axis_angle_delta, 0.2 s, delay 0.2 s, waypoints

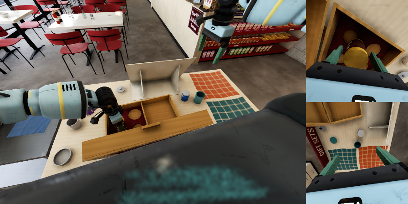R 501 -408 355, 0 1 -100, 100 1 0, 110. L 438 71 75, 1 0 -100, 96 27 1, 82. Base. Head -17 52. Camera 106 -22 621, 59 -18 -78, -30 -96 0

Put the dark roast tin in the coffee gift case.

right position: 0.0 0.0 0.1; rotation: 0.54 -0.80 -0.27 0.5
left position: -0.1 -0.1 -1.3; rotation: 0.22 0.02 -0.97 0.8
base: 0.1 -0.1 0.0
head: -1.0 -0.3
